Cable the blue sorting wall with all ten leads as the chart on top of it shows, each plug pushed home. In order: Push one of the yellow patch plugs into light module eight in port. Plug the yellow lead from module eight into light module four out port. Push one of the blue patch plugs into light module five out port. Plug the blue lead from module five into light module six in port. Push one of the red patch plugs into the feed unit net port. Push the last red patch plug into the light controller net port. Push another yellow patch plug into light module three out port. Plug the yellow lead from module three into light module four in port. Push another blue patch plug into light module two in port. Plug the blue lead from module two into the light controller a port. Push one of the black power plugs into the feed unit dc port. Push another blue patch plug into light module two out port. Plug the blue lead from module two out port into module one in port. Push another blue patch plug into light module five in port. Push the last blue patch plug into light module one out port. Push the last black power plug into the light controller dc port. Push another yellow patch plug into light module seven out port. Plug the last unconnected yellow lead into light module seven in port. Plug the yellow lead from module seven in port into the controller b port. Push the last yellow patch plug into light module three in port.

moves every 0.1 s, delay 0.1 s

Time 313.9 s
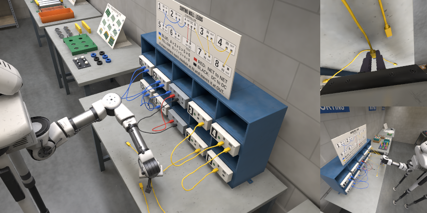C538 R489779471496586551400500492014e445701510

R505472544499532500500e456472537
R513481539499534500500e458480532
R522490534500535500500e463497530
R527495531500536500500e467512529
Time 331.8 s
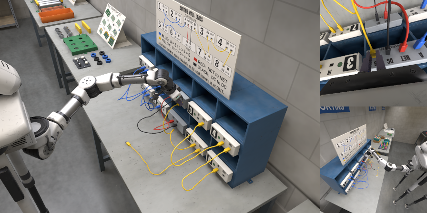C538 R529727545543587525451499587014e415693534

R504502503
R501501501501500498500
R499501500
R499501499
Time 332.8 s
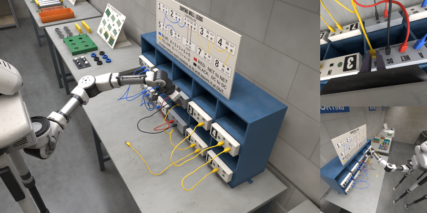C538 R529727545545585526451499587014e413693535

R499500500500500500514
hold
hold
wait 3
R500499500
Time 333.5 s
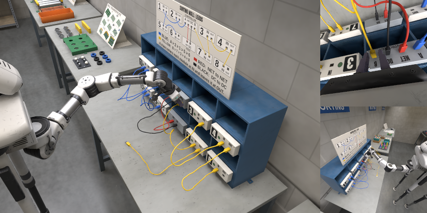C538 R529727545545585526451499587028e413693536

R495493497499500501500
R488486493
R477483487
R466485480500499500504e471486509
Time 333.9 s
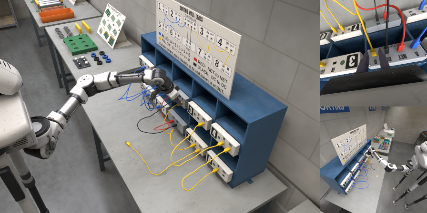C538 R526723543545586526451499587028e412692536

R454490476500494500500e463484510
R445494474500489501500e462486509
R440498474499481501500e466496509
R439500475499475501500e472493505
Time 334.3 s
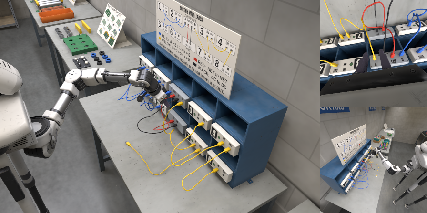C538 R507720533542586530442499582032e398686540

R438504476499471501500e475487501
R437508478499469501500e477483498
R438517481498467501500e481487498
R441525485498466501500e485491499
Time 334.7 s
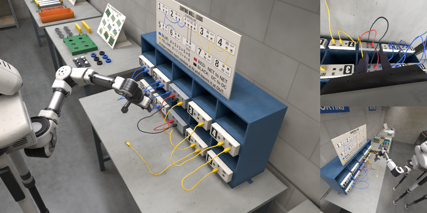C538 R482722524527586544415500553032e387682541

R445536489498465501500e490497500
R449543493499465501500e494503502
R455550497499466501500e499510504
R462554500498468501500e502515506
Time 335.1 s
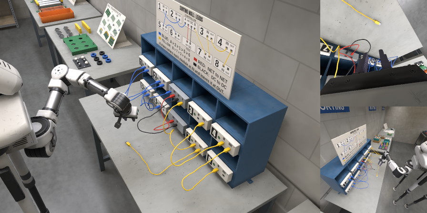C538 R460736520504587550400501508032e382680541

R471559503498471501500e506515505
R481563505499473500500e512518505
R491563508500477500500e517525506
R499561511500481500500e518532507
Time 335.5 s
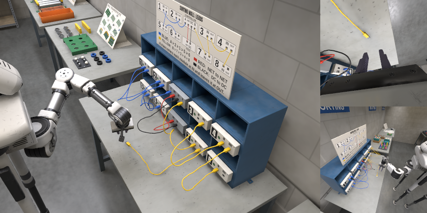C538 R450760522485587547405500468032e384686543

R507552514499487500500e517532505
R514540516499491500500e516528503
R516526514e513518501
R513516511
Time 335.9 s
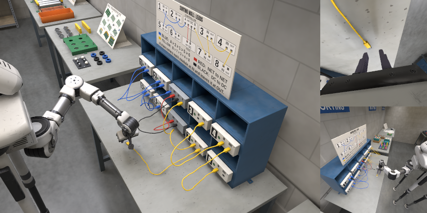C538 R453780528476587542412499452032e391699545

R508508507501500499500
R505503504
hold
hold
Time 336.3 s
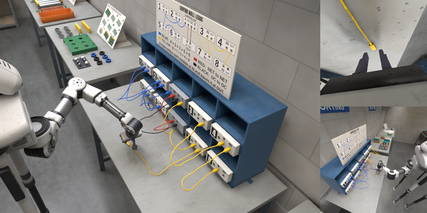C538 R456783530477587543412500452032e394702545

hold
R499508503501500501500
R498515505502499502500
R498518505
R499515503
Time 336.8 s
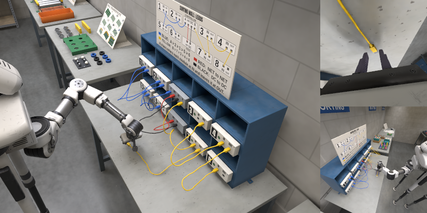C538 R456787531475586544413500451032e395703545

R500513502
R500511500
R500507500
hold
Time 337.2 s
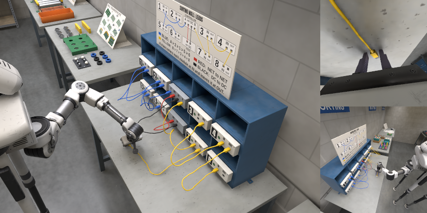C538 R456791532475586544413500451031e396707545

R500502500500500500469
hold
hold
hold
hold
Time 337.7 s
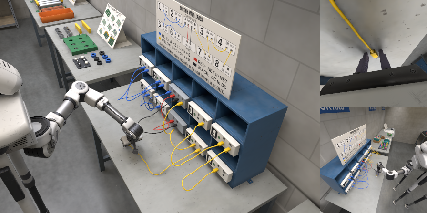C538 R456791532475586545413500451022e396707545

hold
hold
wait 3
R496493497e497493500
R492483494e493485500
